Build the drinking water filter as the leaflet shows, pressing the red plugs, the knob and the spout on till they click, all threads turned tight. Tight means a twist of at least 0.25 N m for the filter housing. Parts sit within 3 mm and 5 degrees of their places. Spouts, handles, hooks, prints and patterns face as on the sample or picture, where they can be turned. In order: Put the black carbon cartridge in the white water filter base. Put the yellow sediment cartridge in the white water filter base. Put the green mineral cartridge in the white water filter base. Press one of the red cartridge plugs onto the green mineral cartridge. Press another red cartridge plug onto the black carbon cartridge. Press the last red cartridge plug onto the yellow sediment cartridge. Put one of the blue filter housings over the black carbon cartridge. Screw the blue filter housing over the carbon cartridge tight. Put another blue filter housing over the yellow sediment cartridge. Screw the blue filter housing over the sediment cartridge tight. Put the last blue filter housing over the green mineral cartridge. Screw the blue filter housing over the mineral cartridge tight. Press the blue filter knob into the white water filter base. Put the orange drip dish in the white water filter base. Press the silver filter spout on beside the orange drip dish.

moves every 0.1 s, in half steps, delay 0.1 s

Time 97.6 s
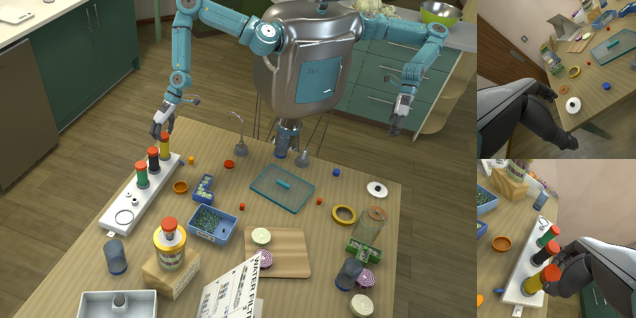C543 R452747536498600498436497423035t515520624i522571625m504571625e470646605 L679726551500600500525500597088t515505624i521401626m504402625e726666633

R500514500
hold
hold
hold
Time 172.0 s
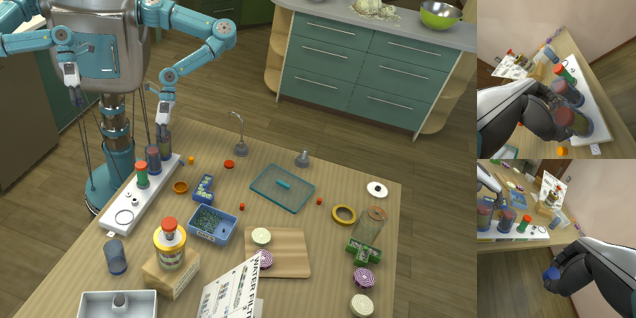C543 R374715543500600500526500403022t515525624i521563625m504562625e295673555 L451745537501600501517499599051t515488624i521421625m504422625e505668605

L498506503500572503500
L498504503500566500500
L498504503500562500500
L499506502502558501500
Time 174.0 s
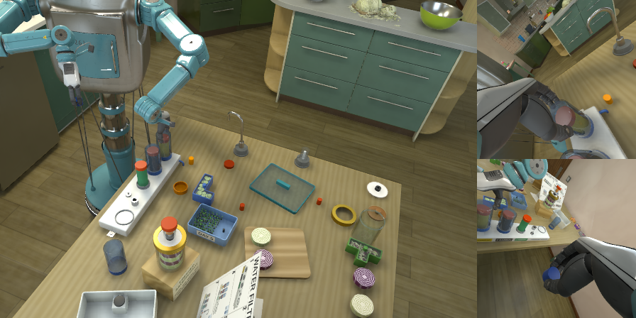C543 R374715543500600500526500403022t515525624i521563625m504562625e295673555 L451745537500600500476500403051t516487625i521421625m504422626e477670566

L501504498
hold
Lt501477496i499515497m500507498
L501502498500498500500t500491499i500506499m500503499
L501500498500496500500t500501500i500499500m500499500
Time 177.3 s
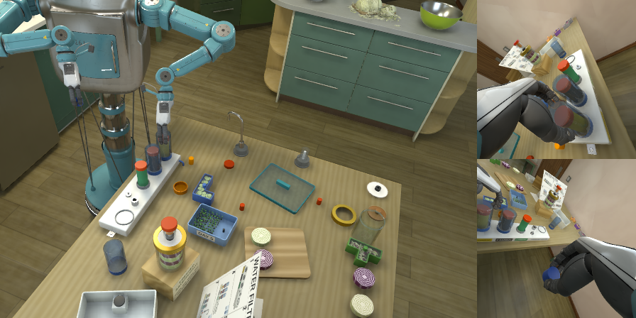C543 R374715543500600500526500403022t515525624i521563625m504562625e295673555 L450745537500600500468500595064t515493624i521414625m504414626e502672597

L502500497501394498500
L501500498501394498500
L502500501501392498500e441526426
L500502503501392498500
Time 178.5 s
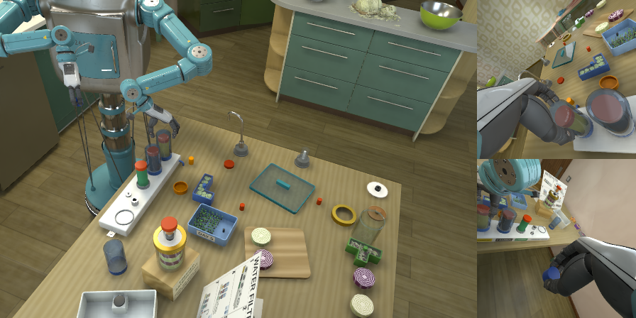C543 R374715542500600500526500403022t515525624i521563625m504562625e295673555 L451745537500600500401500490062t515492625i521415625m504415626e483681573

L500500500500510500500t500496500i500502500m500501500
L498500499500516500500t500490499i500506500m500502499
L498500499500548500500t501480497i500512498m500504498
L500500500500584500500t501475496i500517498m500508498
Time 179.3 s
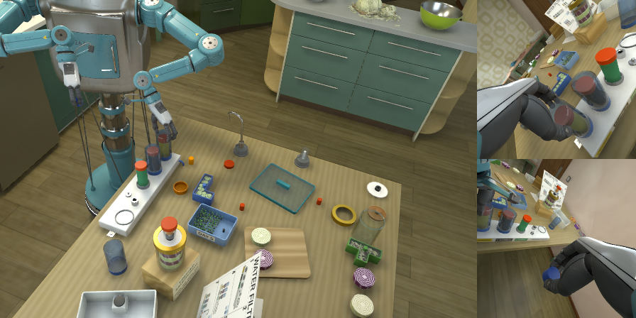C543 R374715542500600500526500403022t515525624i521563625m504562625e295673555 L451746537500600501433500574051t515486625i521420625m504420625e496675587

L500500500500606500500
L499500502500604500500e539472581
L499500502502600501500
L499502502502596501500
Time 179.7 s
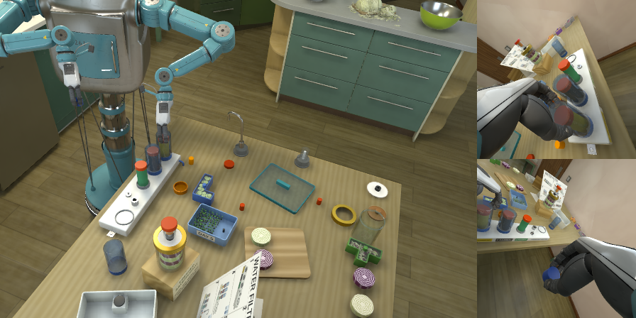C543 R374715542500600500526500403022t515525624i521563625m504562625e295673555 L451746537501600501503499600051t515486625i521420625m504420625e504669603

L500500500500584503500
L500500500500570503500e506484512
L500500500500562500500
L500500500498558499500
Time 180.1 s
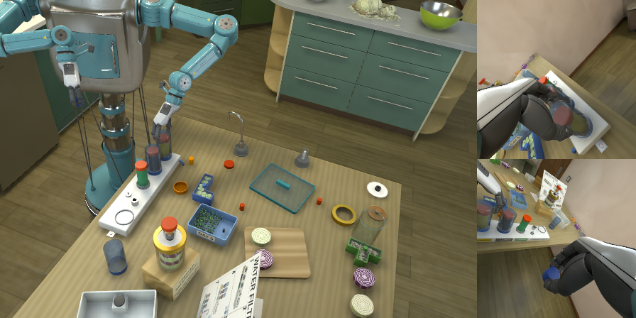C543 R374715542500600500526500403022t515525624i521563625m504562625e295673555 L451746537500600501555499584051t515487625i521421625m504420625e506666607

L500500500500558500500
L500500500500558500500
L500500500500560500500
L500500500500570500500e487518467
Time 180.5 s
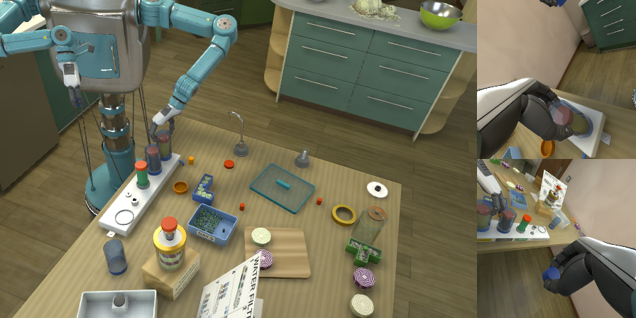C543 R374715542500600500526500403022t515525624i521563625m504562625e295673555 L451746537501600500584499554051t516487625i521420625m504421625e504666603

L500500500500586500500
L500500500500598500500
L500500500500604500500
L500500500500606500500
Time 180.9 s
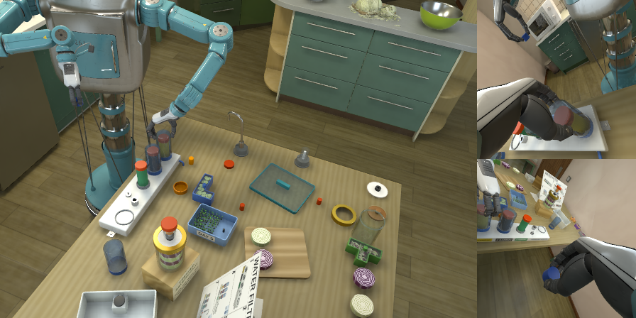C543 R374715542500600500526500403022t515525624i521563625m504562625e295673555 L451746537500600500599500489051t516487625i522420625m504421625e499671591

L500500500500608500500
L500500500501608498500e443506423
Rt502515496 L500500500501606498500
L500500500501606498500
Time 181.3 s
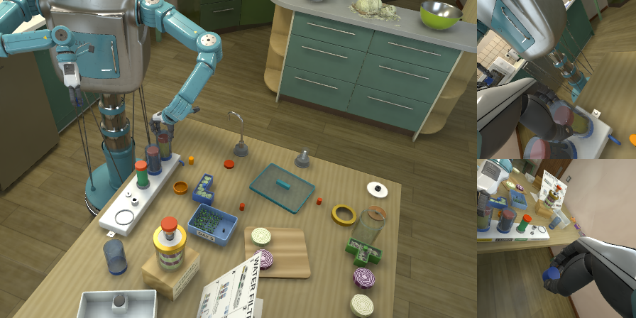C543 R374715542500600500526500403022t515525624i521563625m504562625e295673555 L451746537500600500571500429051t516487625i522421625m504421625e491673579

L500500500501606498500e446490448
L500500500500606497500t501472494m501508499
L500500500500606497500e462486468
L498500499501584498500
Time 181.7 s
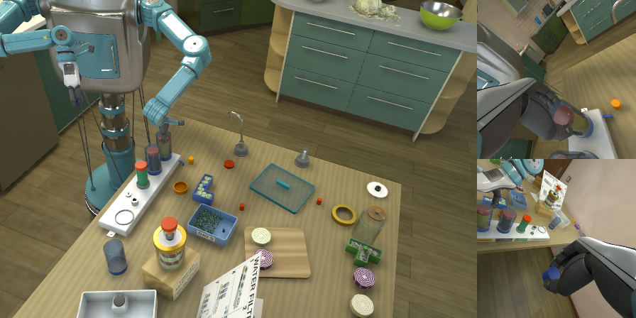C543 R374715542500600500526500403022t515525624i521563625m504562625e295673555 L451746537500600500492500400051t516487625i522420625m504421625e479671567

L500500500501542498500
L500500500500512500500
hold
hold
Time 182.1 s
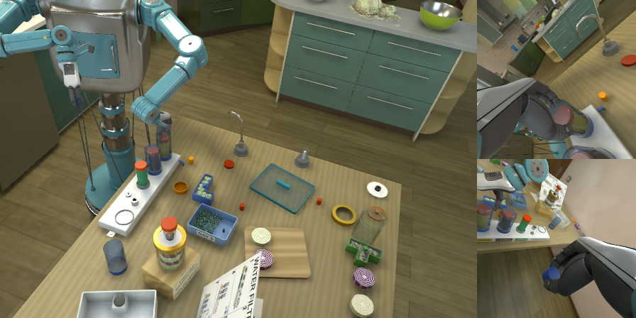C543 R374715542500600500526500403022t515525624i521563625m504562625e295673555 L451746537500600501474500404051t517486625i522420625m504420626e477670566

L500500500498498499500t500486498i499509499m500505499
L500500500498496499500t501500500i500501500m500501500
Lt500501500i500499500m500499500
Lt500501500i500498500m500498500
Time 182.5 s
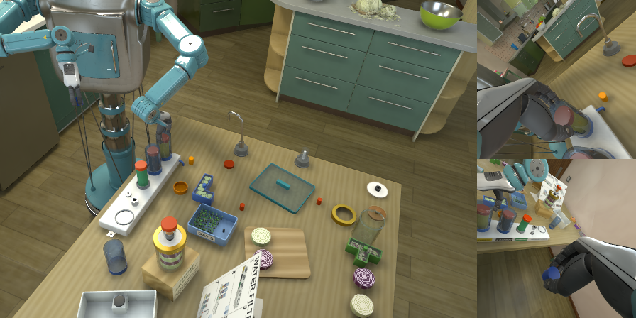C543 R374715543500600500526500403022t515525624i521563625m504562625e295673555 L451746537500600500475500403055t517489625i522419626m504419626e477670566

Lt500501500i500498500m500498500
L500500500500492500500t500502500i500498500m500497500
L499500502500456500500t499505500i500495500m500495500
L500500503500418500500t499504500i499496500m500496500e524506518
L502500501500398500500i499498500
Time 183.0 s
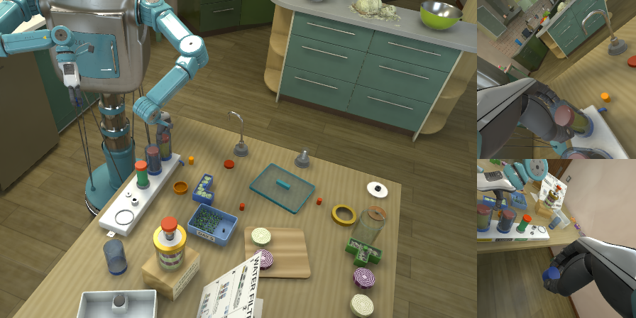C543 R374715542500600500526500403022t515525624i521563625m504562625e295673555 L451746537500600500497500400062t516492625i522414626m504415626e480671568

L500500500500394500500
L500500500500394500500t499500500e550500549
L500500500500396500500
L499500502499396502500
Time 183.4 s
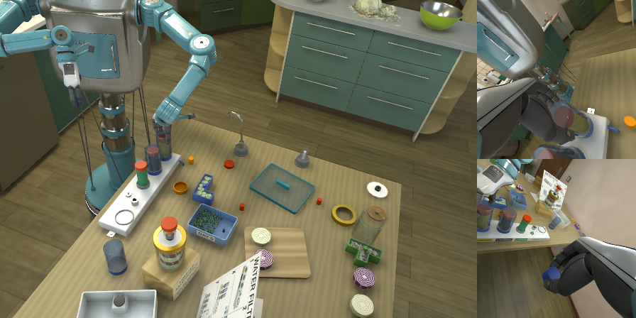C543 R374715542500600500526500403022t515525624i521563625m504562625e295673555 L451746537501600500568499426064t515493625i521413626m504414626e490672578

L499500502499394502500e556490574
L500500500500394500500
L500500500500396500500
L499500502499400502500
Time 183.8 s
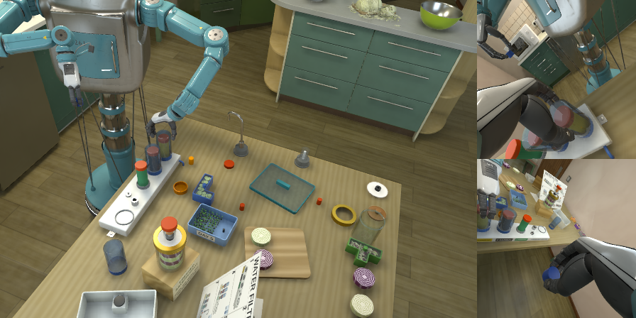C543 R374715542500600500526500403022t515525624i521563625m504562625e295673555 L451746537501600500600499495064t515493625i521413626m504413626e500670594

L499500502500406500500
L499500502500418500500
L497500500499432502500
L498498499499440502500
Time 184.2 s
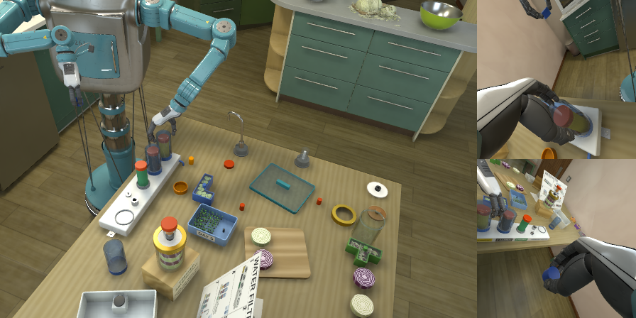C543 R374715543500600500526500403022t515525624i521563625m504562625e295673555 L451746537501600501586498551064t515493625i521413626m504413626e504668603

L500500500500440500500
L500500500500438500500
L500500500500438500500
L500500497498438499500
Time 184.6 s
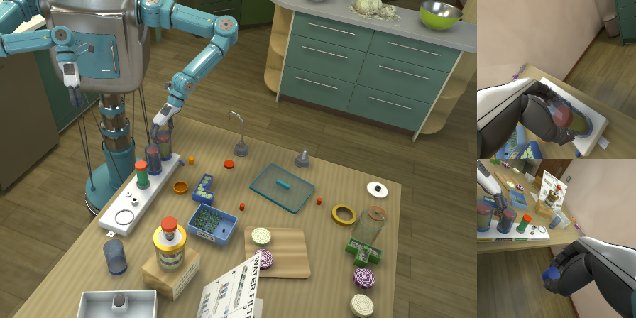C543 R374715542500600500526500403022t515525624i521563625m504562625e295673555 L451746537501600501551499586064t515493625i521413626m504414626e506668608

L500500497500428500500
L500500497499412502500
L501498496497402500500e479516443
L501498496498396499500
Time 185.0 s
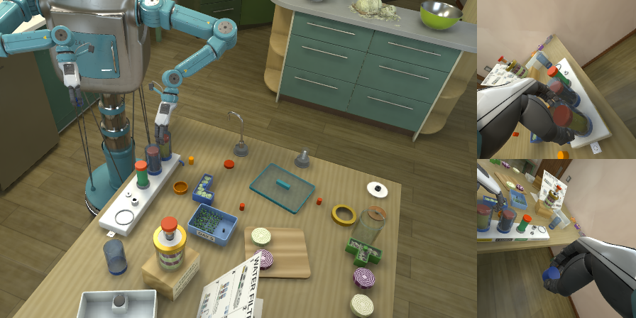C543 R374715543500600500526500403022t515525624i521563625m504562625e295673555 L450746537500600501496499600064t515493625i521413626m504413626e503671601

L501498496498394499500
L500502500500394500500
L502502501501394498500
L502500501501392498500e439528425
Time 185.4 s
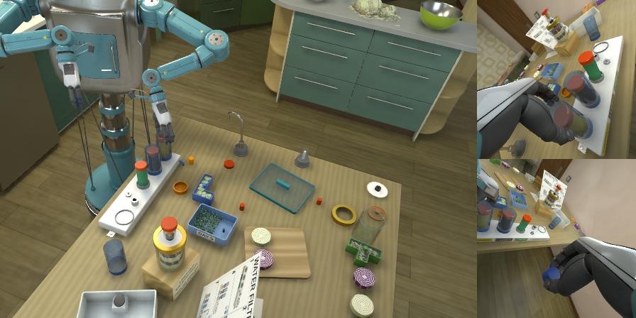C543 R374715542500600500526500403022t515525624i521563625m504562625e295673555 L451746536499600499428500569064t515493625i521413626m504413626e494678585

L500500500501392498500
L501500498501394498500
L499502502503418500500e460520467
L499500502501458498500
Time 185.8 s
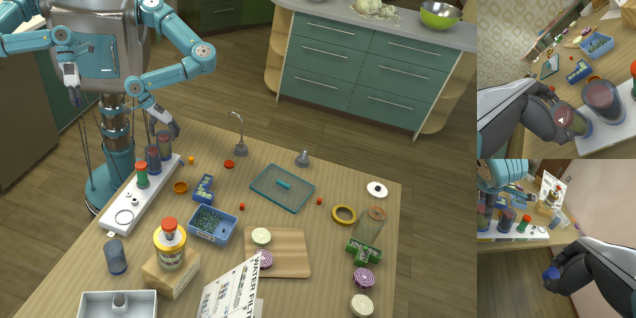C543 R374715542500600500526500403022t515525624i521563625m504562625e295673555 L451746536500600500400500500064t515493625i521413626m504413626e483684574

hold
hold
hold
L500500500502504501500t500495500i500505500m500506500
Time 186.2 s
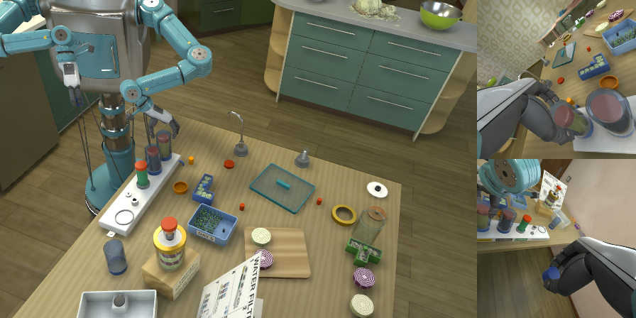C543 R374715543500600500526500403022t515525624i521563625m504562625e295673555 L451746537501600500401501489064t515493625i521413626m504413626e483684573

L500500500502508501500t500490500i500511500m500511500
L500500500500510500500t500498500i500501500m500501500
L500500500499516502500t500491499i500505499m500502499
L498502499499548502500t501481497i500511498m500505498
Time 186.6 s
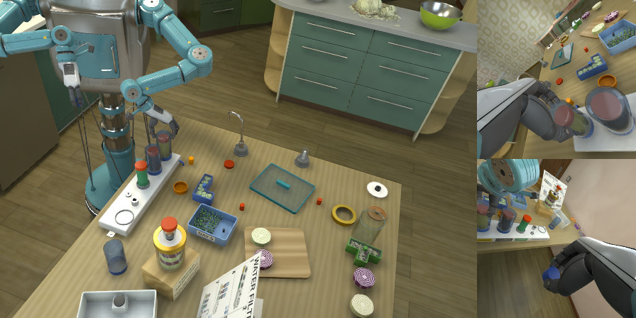C543 R374715542500600500526500403022t515525624i521563625m504562625e295673555 L451746537500600500400500495056t515489625i521418626m504418626e484683574

L501502498500584500500t501475496i500516498m500509498
L500500500500602500500e548468545
L500500500500604500500t502473494i499518497m501511498
L500500500500606500500
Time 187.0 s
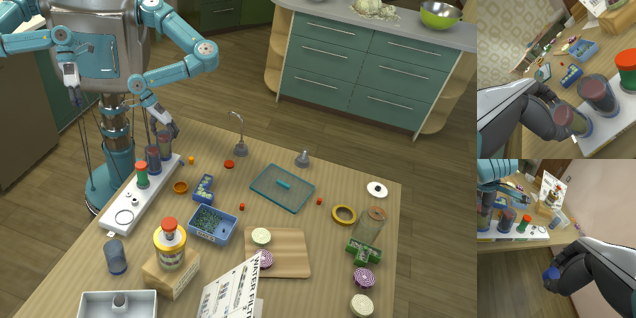C543 R374715543500600500526500403022t515525624i521563625m504562625e295673555 L451746537500600500415500552051t515486624i522420625m504419625e493678583

L500500500500606500500
L500500500500604500500
L500500500500604503500
L500500500500602503500
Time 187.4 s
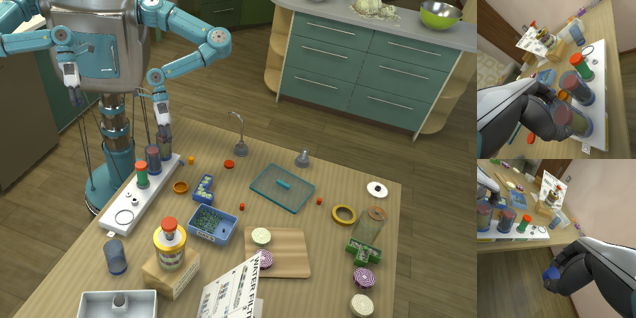C543 R374715543500600500526500403022t515525624i521563625m504562625e295673555 L451746537501600501476500597051t515486624i521420625m504420625e503672601

L499502502502596501500e518472545
L500500500500584500500
L500500500499568502500
L500500500499560502500
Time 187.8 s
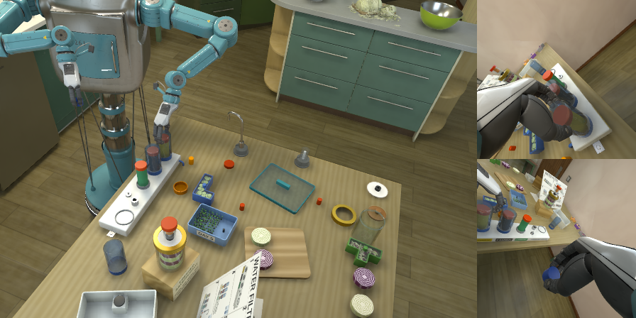C543 R374715542500600500526500403022t515525624i521563625m504562625e295673555 L451746537501600500540499592051t515486624i521420625m504420625e506668607

L500500500500558500500
L500500500501560498500
L500500500501560498500
L500500500500560500500
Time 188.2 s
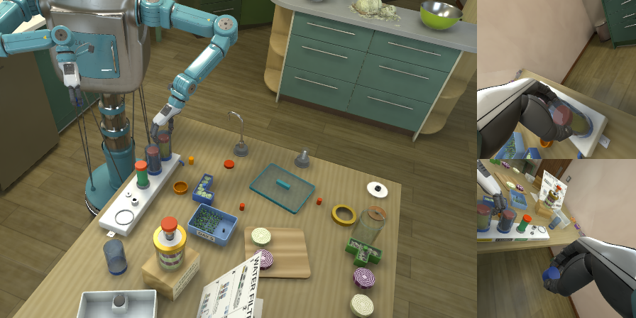C543 R374715542500600500526500403022t515525624i521563625m504562625e295673555 L451746537501600500575499567051t515486624i521420625m504420625e505667605

L500500500500570500500
L500500500500586500500
L500500500502598501500
L500500500502604501500
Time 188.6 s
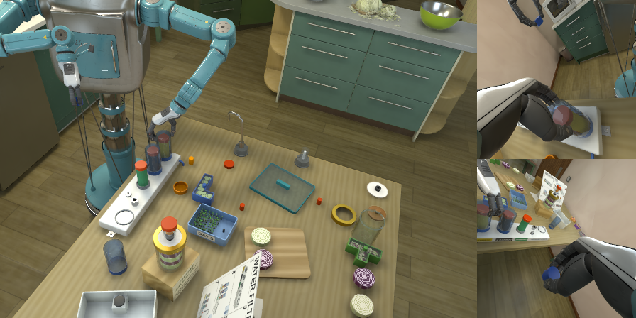C543 R374715543500600500526500403022t515525624i521563625m504562625e295673555 L451746537500600500598500518051t516486624i521420625m504420625e501669595

L500500500500606500500
L500500500501606498500
L500500500501608498500
L500500500501608498500e442502432
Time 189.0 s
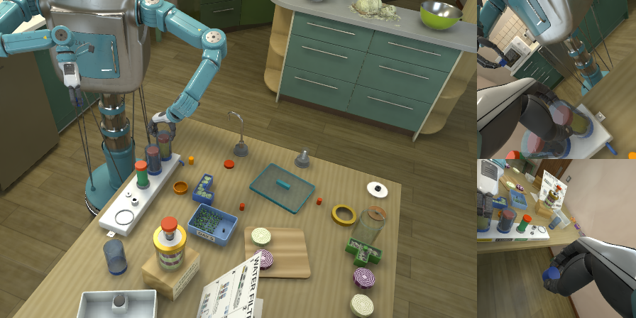C543 R374715542500600500526500403022t515525624i521563625m504562625e295673555 L451747537500600500583500444051t516486624i521420625m504420625e491673579

L500500500501606498500
L500500500500606497500e446490445
L500500500500606497500
L500500500501608498500e460486467
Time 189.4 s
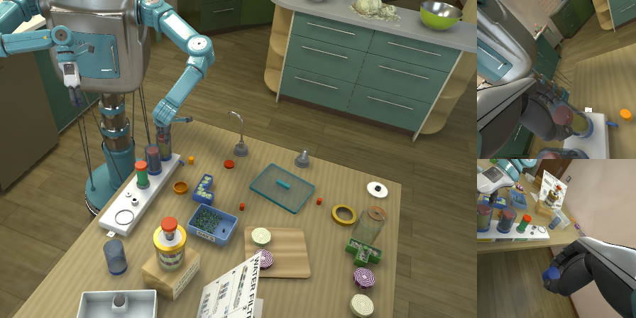C543 R374715542500600500526500403022t515525624i521563625m504562625e295673555 L451747537500600500521500402051t516486624i521420625m504420625e480671568

L500500500501584498500
L500500500501542498500
hold
hold
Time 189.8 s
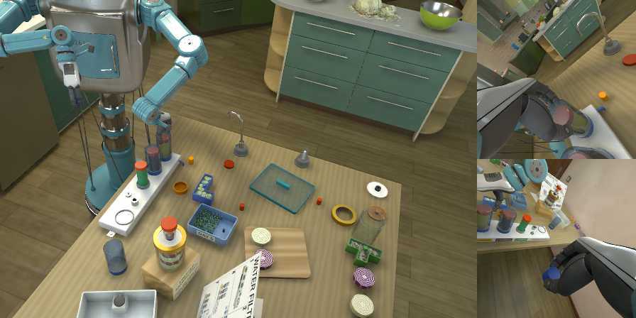C543 R374715542500600500526500403022t515525624i521563625m504562625e295673555 L451747537500600501474500403051t516486624i521420625m504420625e477670565

Lt500479497i500513499m500507499
L499500502498498499500t500493500i500504500m500503500
L500500500498496499500t500501500i500499500m500499500
L500500500500498500500t500501500m500499500
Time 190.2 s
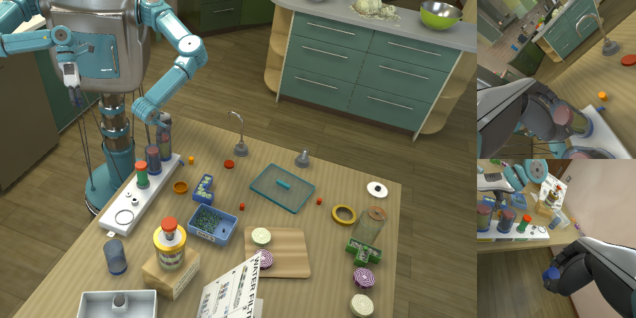C543 R374715542500600500526500403022t515525624i521563625m504562625e295673555 L451747537500600500475500403053t516488625i522420625m504420625e477670566

Rt500515496m500496499 Lt500501500i500498500m500498500
L500500500500492500500t500502500i500498500m500498500
L500500500500456500500t500506500i499494500m500495500
L500500503500416500500t500505500
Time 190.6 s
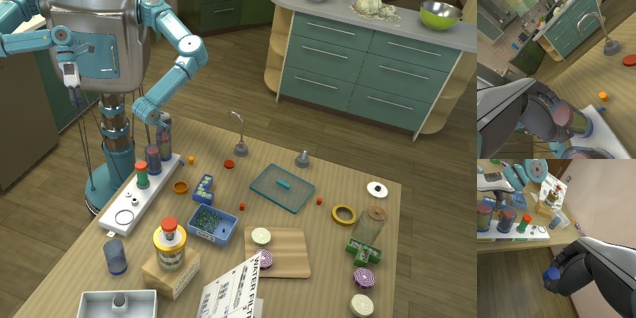C543 R374715542500600500526500403022t514525624i521563625m504563625e295673555 L451747537500600500477500403057t516489624i522417625m504417625e477670566

L500500503500396500500t500502500i500497500m500498500e538506532
L500500500500394500500i500501500
L500500500500394500500t499499500i500501500
L499500502500394500500e556494559
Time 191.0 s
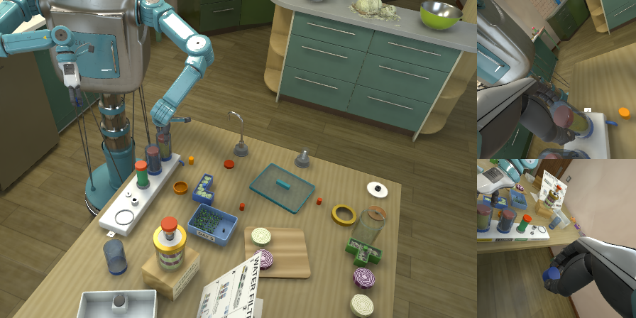C543 R374715542500600500526500403022t514525624i521563625m504563625e295673555 L451747537501600500553500415064t516493624i521413625m504414625e487672575

L500500500500392500500
Rt502515496m501495498 L500500500499392502500
L499500502499394502500
L499500502500396500500
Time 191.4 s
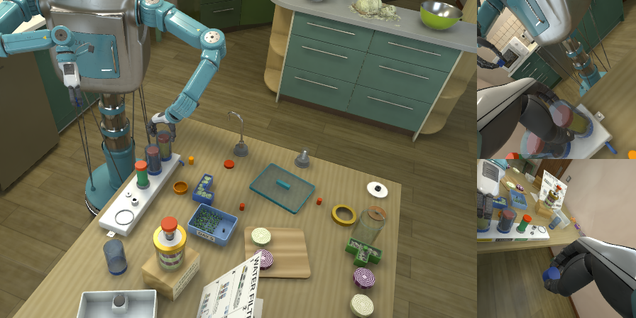C543 R374715542500600500526500403022t514525624i521563625m504563625e295673555 L451747537501600500598499478064t515493624i521414625m504414625e499671590

L500500500498402499500e534484570
L500500500498410499500
L497500500499420502500
L497500500499430502500
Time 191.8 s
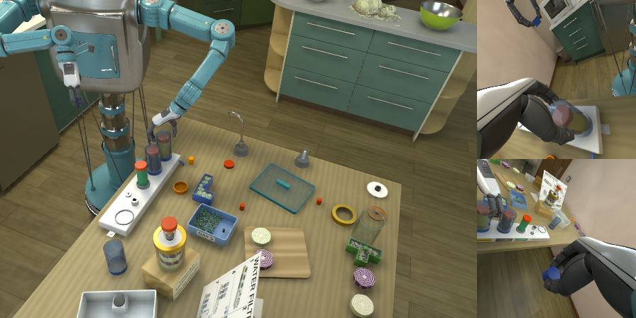C543 R374715542500600500526500403022t514525624i521563625m504563625e295673555 L451747537502600501589498546064t515493624i521414625m504414625e504668603

L498498499499438502500
L498498499499442502500
L500500500500442500500
Rt503515496 L500500500500440500500
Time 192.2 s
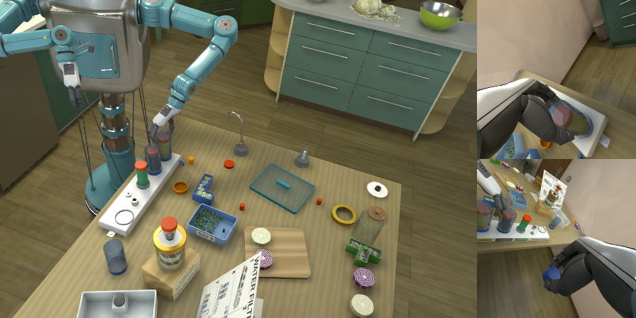C543 R374715542500600500526500403022t514525624i521563625m504563625e295673555 L450747537500600500560500580063t515493624i521414625m504414625e506668607

L502502497500438500500m500499500
L501502496500430500500m500499500
L500500497500416500500
L500498497498402499500e480518444
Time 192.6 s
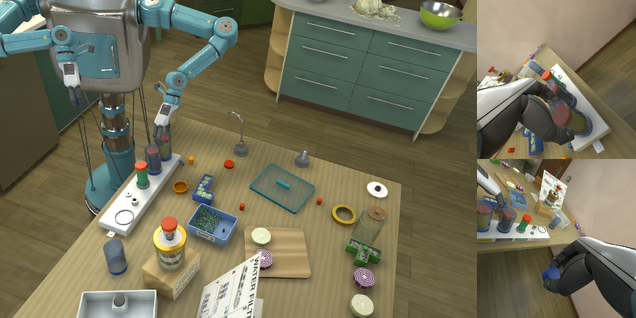C543 R374715542500600500526500403022t516525624i521563625m504563625e295673555 L451747537501600501523499597064t515493624i521414625m504414625e505669606

L500498497498394499500
L501498496498392499500
L501500498500392500500
L502502501500392500500e441532419
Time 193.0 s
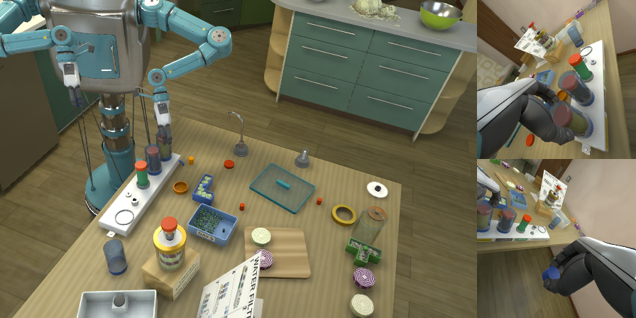C543 R374715542500600500526500403022t516525624i521563625m504563625e295673555 L451747536500600500451500587064t515493624i521414625m504414625e499675592

L502502501501392498500
L500500500501392498500
L499502502501392498500e445526450
L499502502501406498500e456506458
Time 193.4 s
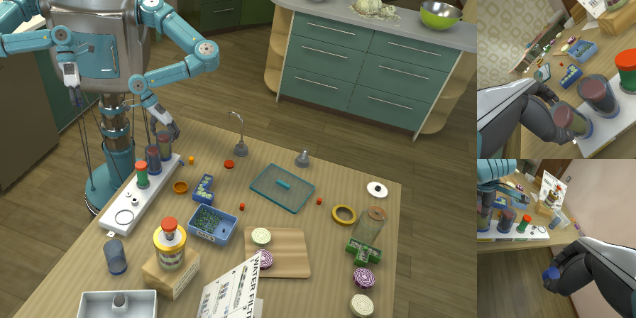C543 R374715542500600500526500403022t516525624i521563625m504563625e295673555 L451747536500600499404500527064t515493624i521414625m504414625e488682578

L500500500501444498500
hold
hold
hold
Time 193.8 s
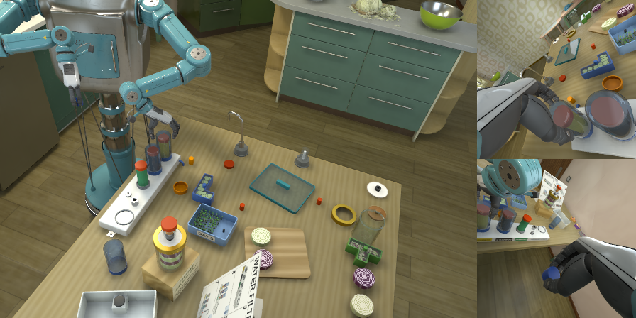C543 R374715542500600500526500403022t516525624i521563625m504563625e295673555 L451747537501600500402501482064t515493624i521414625m504414625e482683572

L500500500499504502500t500497500i500504500m500504500
L500500500499508502500t500491500i500510500m500509500
L500500500500510500500t500498500i500502500m500501500
L500500500500516500500t501489499i500506499m500503499
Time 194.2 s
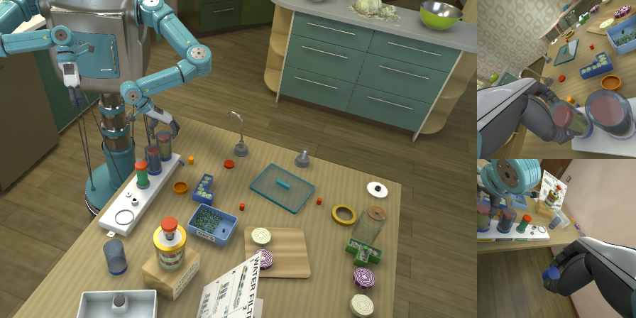C543 R374715542500600500526500403022t516525624i521563625m504563625e295673555 L451747537500600500401500485056t515490625i521418625m504418625e482682573

L500500500500548500500t501480497i500511499m500505499e519484512
L500500500500584500500t501474496i500516498m500508499
L500500500500602500500i500516498
L500500500500606500500t501473494i499518497m500510498e552470553
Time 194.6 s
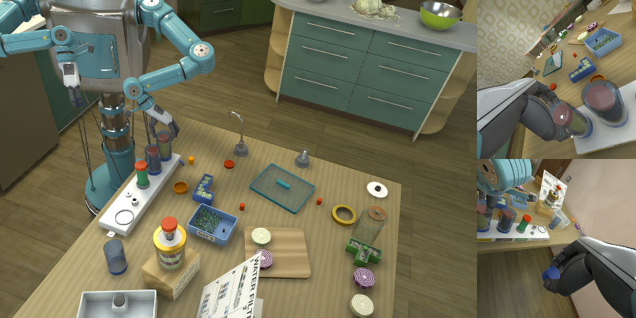C543 R374715542500600500526500403022t516525624i521563625m504563625e295673555 L451747536500600500404500529051t515486624i521420625m504419625e489679578

L500500500500606500500i499518497
L500500500502604501500
L502500501502604501500
L502500501500606500500
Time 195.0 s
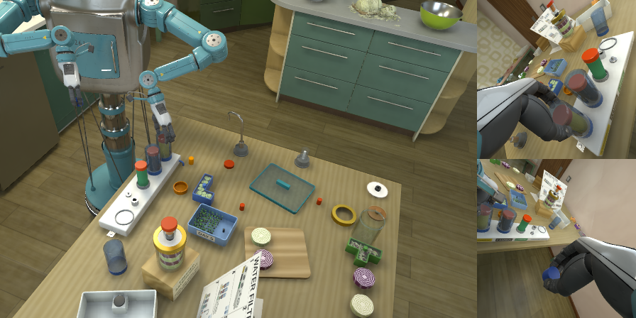C543 R374715542500600500526500403022t516525624i521563625m504563625e295673555 L450747537500600501451499587051t515486624i521421625m504420625e500673594

L502500501500604500500
L502502501502600501500e523472556
L502500501500586503500
L502500501500570503500
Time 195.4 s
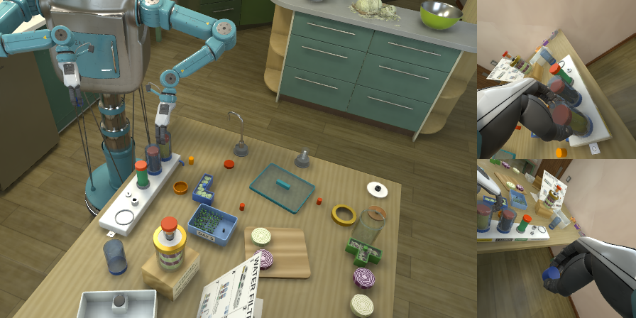C543 R374715542500600500526500403022t516525624i521563625m504563625e295673555 L450747537501600501523499597051t515486624i521420625m504420625e505668606

Rt500515496 L500500500502562501500
L501500498500560500500
L501500498500558500500
L501500498500556500500
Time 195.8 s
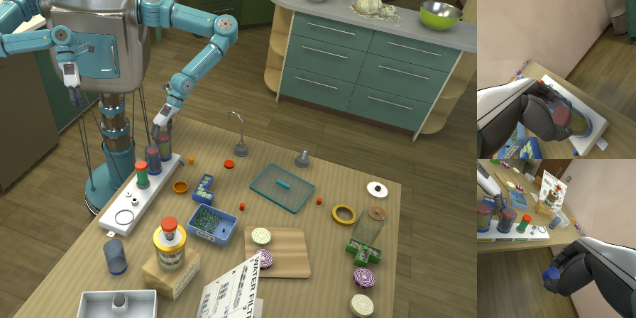C543 R374715543500600500526500403022t515525624i521563625m504563625e295673555 L451747537500600500563500577051t515486624i521420625m504420625e505666606

L501500498500558500500
L501500498501568498500e489514471
L501500498501580498500
L500500500500590500500
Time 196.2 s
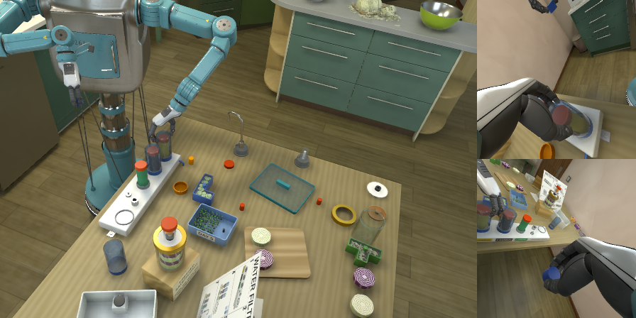C543 R374715543500600500526500403022t515525624i521563625m504563625e295673555 L451747537501600500591499541051t516486624i521420625m504420625e503668600

L500500500500598500500
L500500500500604500500
L498500499501606498500
L498500499501606498500e444508419
